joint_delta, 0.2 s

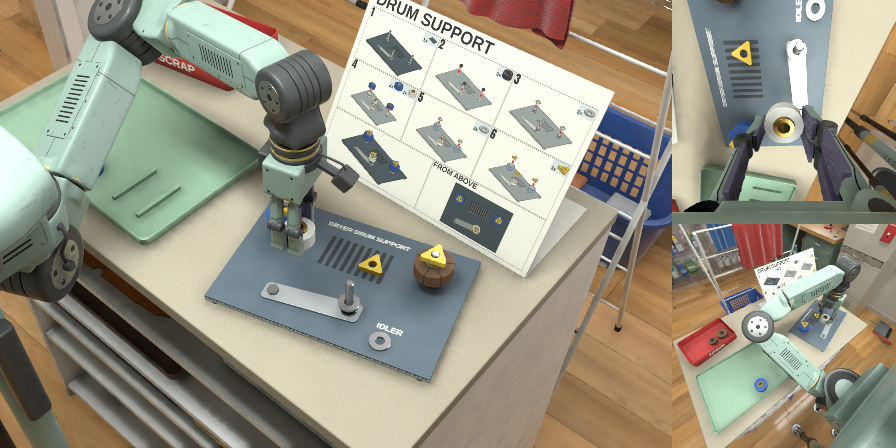R joints -24 116 64 115 55 101 -24, 495 -248 126, -1 1 -100, -97 -25 1, 44. Torso joints 578. Base. Camera -75 -801 980, 52 44 -73, 65 -76 0

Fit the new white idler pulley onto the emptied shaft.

R609495534426536514465491 B500500500
